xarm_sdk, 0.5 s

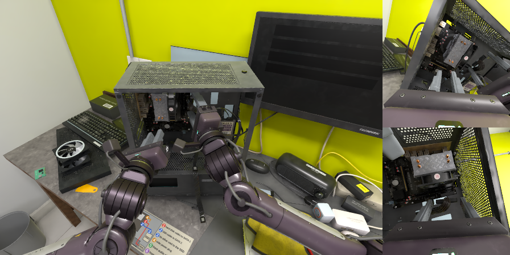R 618 -7 393, 93 31 18, -15 -14 98, 68. L 548 102 333, 99 -12 -7, -7 -90 43, 22. Base. Head 0 38. Camera 141 0 680, 79 0 -61, 0 -100 0
right.set_servo_cartesian([618.0, -6.7, 393.1, 79.4, -5.0, 109.2])
right.set_gripper_position(527)
left.set_servo_cartesian([547.8, 101.7, 333.3, 99.8, -64.4, 74.5])
left.set_gripper_position(172)
base.move(0.0, 0.0, 0.0)
head.move(-0.1, 37.7)

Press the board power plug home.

right.set_servo_cartesian([618.4, -6.6, 393.0, 79.2, -4.9, 109.2])
right.set_gripper_position(316)
left.set_servo_cartesian([548.0, 102.0, 333.3, 99.8, -64.4, 74.4])
